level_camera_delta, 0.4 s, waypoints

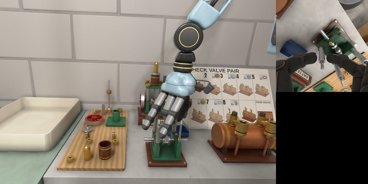R 139 263 523, -3 100 -2, -68 -4 -73, 20, tips 0 -23 158, 30 121 160, 0 20 160, -30 124 158. Base. Camera 376, 1 29 96, 100 -4 0

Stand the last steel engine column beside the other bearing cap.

R488434506501503502501t500500500i500504496m500500500r500501499 B500500500
